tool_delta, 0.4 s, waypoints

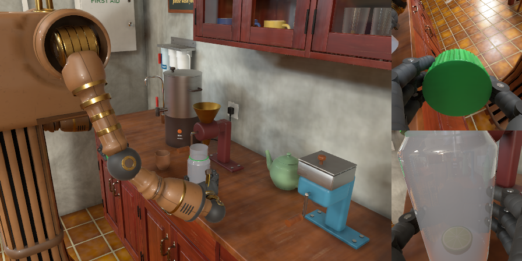R 18 631 1138, -20 0 98, 98 0 20, 80, tips 0 -52 145, 23 46 147, 0 46 147, -23 45 147. L -347 598 1282, 36 50 -79, -92 34 -20, 69, tips 0 44 145, 23 -36 147, 0 -43 147, -23 -36 147. Camera 704, 0 36 93, 100 -1 0

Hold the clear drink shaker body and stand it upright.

R530470506509487501485t500533496i500483499m500482498r500481499 L500500500500500500485t500470494i500517497m500517498r500517497
